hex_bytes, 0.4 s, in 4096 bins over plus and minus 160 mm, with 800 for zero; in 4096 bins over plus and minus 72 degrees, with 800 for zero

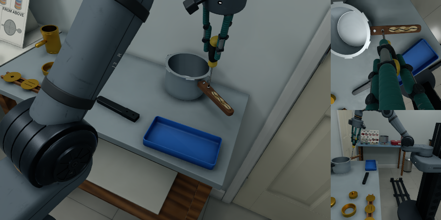R 173 335 604, 13 97 20, 93 -5 -36, 32. Base. Camera 592, 7 69 72, 99 -10 0

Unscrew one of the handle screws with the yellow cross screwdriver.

8008008047F780128FFFF800800800
